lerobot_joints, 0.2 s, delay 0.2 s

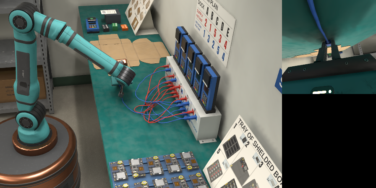R joints 20 1 122 45 82 -128, 567 -20 16, -1 75 -66, -100 -2 0, 14. Base. Camera 305 -1656 1098, 19 80 -57, 98 -21 3
{"j1.pos": 20.1, "j2.pos": 1.3, "j3.pos": 122.4, "j4.pos": 44.8, "j5.pos": 81.6, "j6.pos": -128.4, "grip.pos": 13, "forward.pos": 0.0, "left.pos": 0.0, "turn_left.pos": 0.0}

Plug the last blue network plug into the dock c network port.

{"j1.pos": 22.3, "j2.pos": -2.1, "j3.pos": 120.1, "j4.pos": 46.9, "j5.pos": 81.2, "j6.pos": -120.4, "grip.pos": 0, "forward.pos": -0.1, "left.pos": 0.0, "turn_left.pos": 0.0}
